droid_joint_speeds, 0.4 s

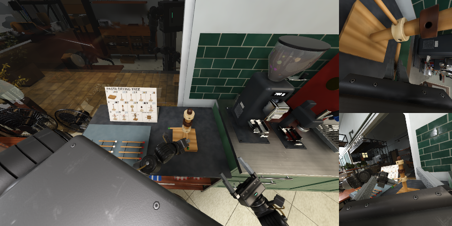R joints 22 55 -89 117 36 25 -144, 373 -130 1092, 48 84 24, 87 -50 0, 110. L joints -8 13 -34 120 14 -48 -113, 461 97 973, 79 -31 -53, 29 -58 76, 9. Torso joints 917. Base. Camera 119 37 1610, 58 31 -75, 47 -88 0

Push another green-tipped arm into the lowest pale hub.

[0.00, 0.00, 0.00, 0.00, 0.00, 0.00, 0.00, 0.00, 0.01, 0.01, 0.00, 0.00, -0.01, 0.00, 0.02, 1.00, 0.000, 0.000, 0.000, 0.000]
